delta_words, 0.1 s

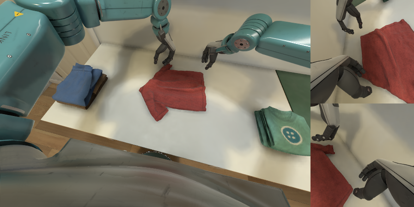R 253 363 418, 0 100 0, -2 0 100, 33, tips 15 23 124, 21 71 125, 4 72 125. L 28 364 430, -37 91 -16, -84 -41 -37, 41, tips 14 -18 124, 22 -74 125, 4 -74 125. Base. Head 12 62. Camera 451, 0 88 47, 100 0 0

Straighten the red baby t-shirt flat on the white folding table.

R left 2 down 8 away 2 tipaway 0 open 1t500500500i500500500m500500500 L right 11 away 14 tipaway 3 ccw 6 tipright 5 close 1t500500500i501499501m500500500 B500500500
